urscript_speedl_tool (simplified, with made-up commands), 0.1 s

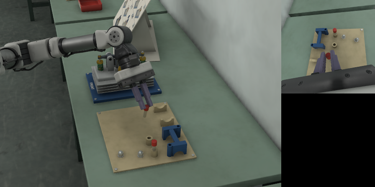R 10 735 1060, 36 77 -53, -86 5 -50, 15. Base. Camera 1695, 0 55 84, 100 1 0

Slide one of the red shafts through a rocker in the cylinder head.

speedl(in_tool([-0.131, -0.062, -0.080, -0.03, -0.95, 0.23]), a=5)
rq_move(254)
set_base([0.000, 0.000, 0.00])
